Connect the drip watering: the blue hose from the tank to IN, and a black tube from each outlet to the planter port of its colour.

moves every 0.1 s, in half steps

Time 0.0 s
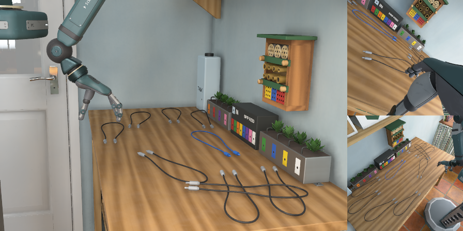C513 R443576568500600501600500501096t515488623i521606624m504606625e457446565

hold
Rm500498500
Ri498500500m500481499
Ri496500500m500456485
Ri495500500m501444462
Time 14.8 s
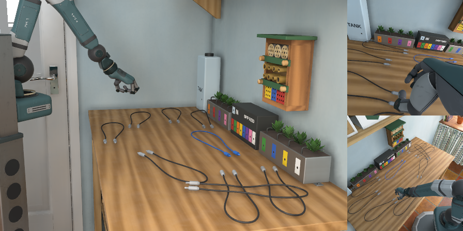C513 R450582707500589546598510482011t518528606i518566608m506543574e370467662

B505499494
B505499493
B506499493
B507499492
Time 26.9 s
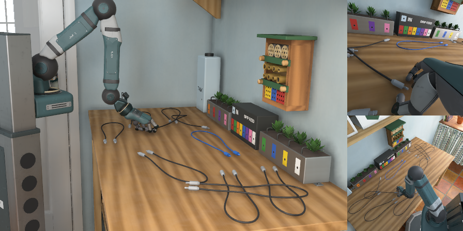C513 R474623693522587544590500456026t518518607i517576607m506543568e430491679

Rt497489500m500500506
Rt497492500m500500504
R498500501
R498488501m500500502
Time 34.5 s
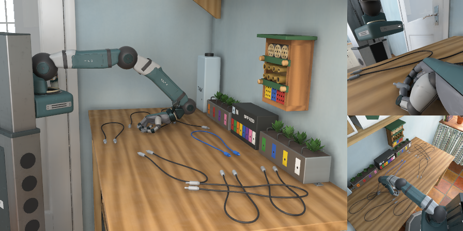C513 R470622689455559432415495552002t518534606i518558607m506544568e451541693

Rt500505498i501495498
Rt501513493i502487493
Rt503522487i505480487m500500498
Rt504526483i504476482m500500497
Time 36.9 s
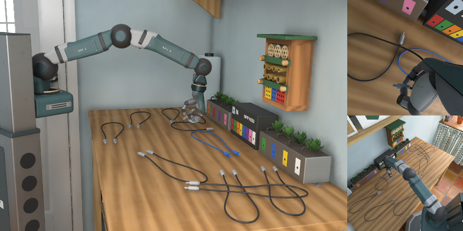C513 R516605686432572515569569479000t517536606i518558610m507545562e448517676

R550506494495590462500
R550506494500590463500
R550508494506590461500
R548508495512590462500
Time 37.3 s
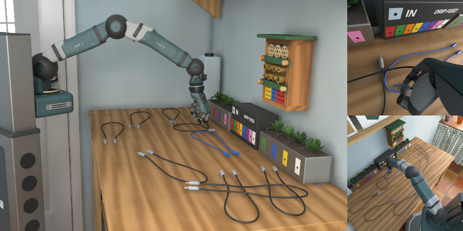C513 R528607686475584548558553437000t517536606i518558610m507545562e444508674

R548510495518590463500
R551512495523586464500
R555514498529578465500
R559516500530570466500
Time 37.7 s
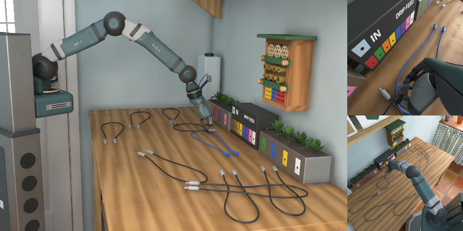C513 R541609686529574561528555421000t517536606i518558610m507545562e442505674

R560520501526552474500
R558526505518532484500
R555526508510516493500
R545522507
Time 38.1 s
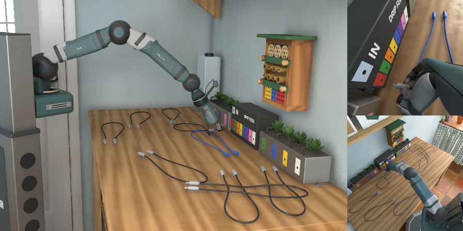C513 R554613687548563561517562423000t517536606i518558610m507545562e446514675

R525512504
R508504501
Rt504525482i506474479
Rt503522486i505477483m500501499
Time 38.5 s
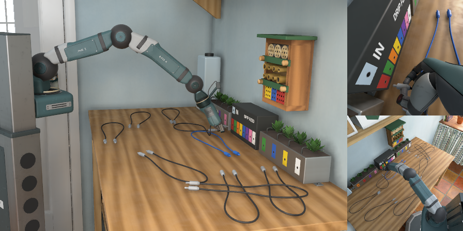C513 R556614688548563561517562423000t517536606i518558610m507545562e448518676

R500500500502502496500t503518489i505480486m500501498
R501496502513518483500t502515492i503484489
R503494505523532474500t502514492i503485490m500500499
R507494507519524479500m500500501
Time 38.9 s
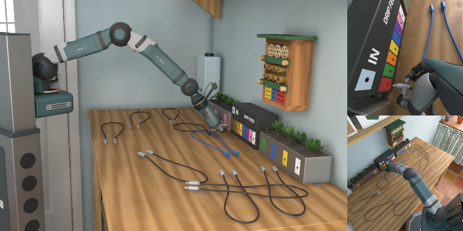C513 R557613688564550559514567427001t517536606i519558610m507546560e447516676

R513498505509510491500
R514500502
R513500501
R511500502
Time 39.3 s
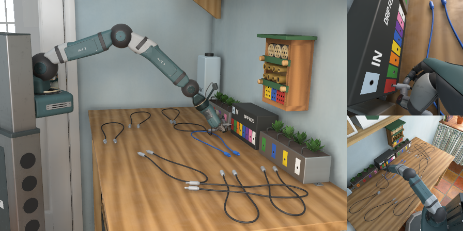C513 R560613689565548558514568428001t517536606i519558610m507546562e448517676

R511500502
R510500503
R508498504
R507496503t502515492i503483490m500499501
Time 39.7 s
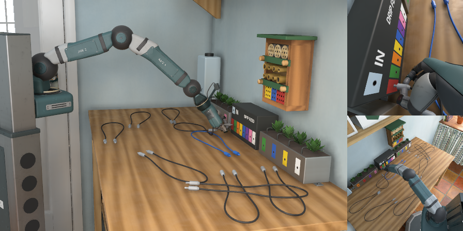C513 R561613689565548558514568428001t517536606i519558609m507546562e449519677

R507496503t503518490i504481487
Rt503520488i504479485
Rt504523485i505477482
Rt505525482i507474479
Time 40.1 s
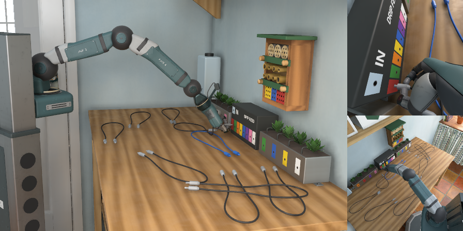C513 R562613689565548558513569428000t517536606i518558610m507545562e449519677

R508494504t505527481i507473478
R513492508502500499500
R518490512
R525488514i507473477
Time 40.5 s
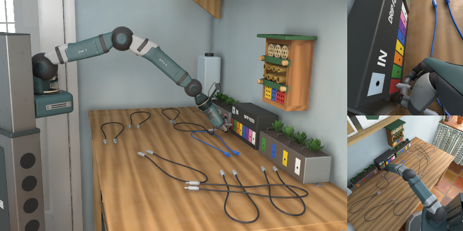C513 R562613690565548558513569429000t517537606i518559610m507545562e449520677

R524490512
R525490511
R523490511
hold
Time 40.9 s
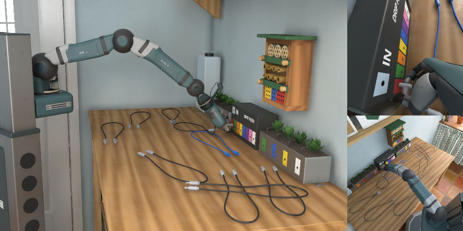C513 R565613691565548559512569429000t515539605i518560610m507545563e450522677

hold
R509492506
R504496502
R500498500
R496500501
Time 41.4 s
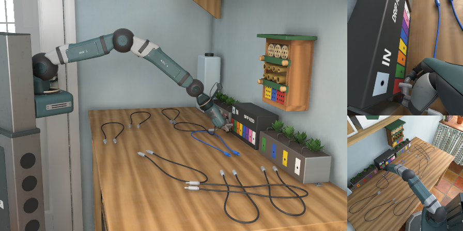C513 R564613691566548559513569429000t516538605i518560610m507545563e450522677

R496500501
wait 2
Rt504521485i506474480m500500501
Rt502507497i502490492m500499505
R497498500t500486503i499511499m500499509
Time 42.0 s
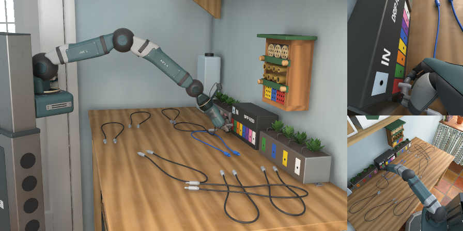C513 R564613691565548559513569429000t517538606i518560609m507544565e449521677

Rt498479502i498520499m500500508
Rt497475503i497522500m499500508
Rt499484502i498514500m499501508
Rt500493500i499504500m499500508
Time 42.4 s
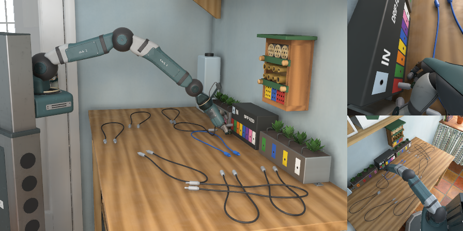C513 R564612691565548559514569429033t515514609i515581609m506543573e449521677

Rt501499499i500499500m500501507
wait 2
Rm500502503
Rm500502502
R494498495500500500500
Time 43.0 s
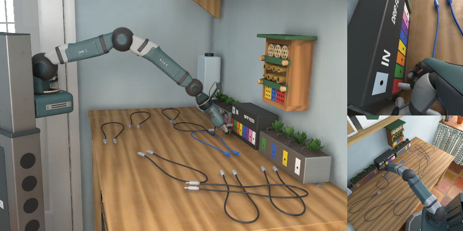C513 R564612690565548559514569429032t516514608i515580609m506543576e449521677

R478488484500502500500m500502501
R462478478
R449464480500502500500m500500498
R442460485500502500500m500499498
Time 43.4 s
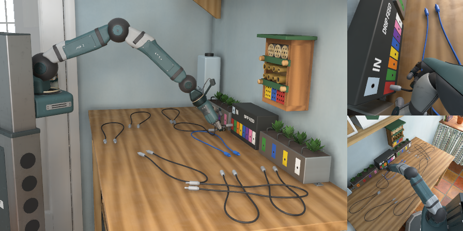C513 R555607686567548557512569428033t516514608i515580609m506545576e445512675

R441460486500502500500m500499498
R446464487500502500500
R455468488
R469480495
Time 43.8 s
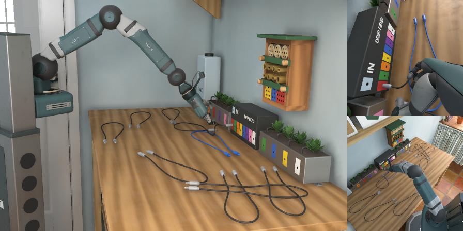C513 R545599683568547556512569428033t516514608i515580609m506544575e438499674

R486492498
hold
hold
hold
R484496509496494501500t502512499i502488499
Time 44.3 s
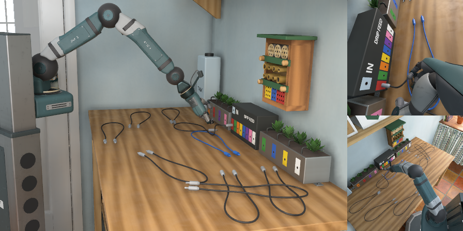C513 R544599683567548556512569428033t516514608i515580609m506544575e437497674

R467490516490486500500
R450486523486478498500
R442484529482472498500t501506499i501494499
R437484533480468497500t499500498i501494497m500500498
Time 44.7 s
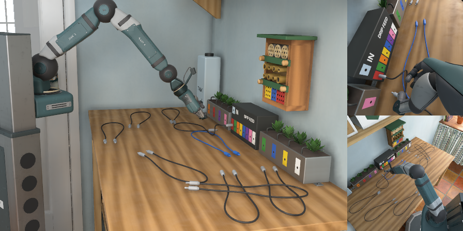C513 R534597688559553561523562425015t518526607i517568608m506544575e431491675

R436484534480468497500t499497500i500498500m500500499
R436484534480468497500t500499500
R437484535479468498500t500502500
R437484535479468498500t501507497i501493497m500500499
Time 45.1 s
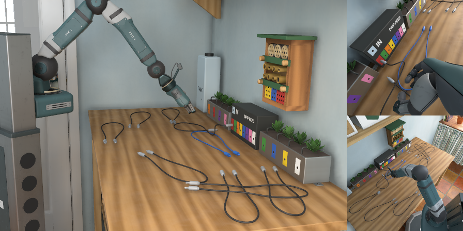C513 R522594693548560564539551424015t517525607i518565608m506544574e423484677

R437482535480468497500t502516493i503485492m500500497
R437484535480468497500t500501500i500501500m500500501
R437484535480466497500t500497502
R438484534480466497500m500500502
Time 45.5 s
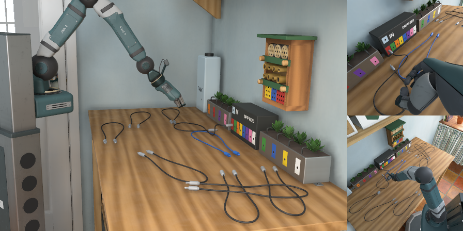C513 R508591700534568565558539428002t518534603i519558605m506544573e415478678

R438484534480468497500
R438484534482468496500
R441484535482468496500
R441484535482466496500
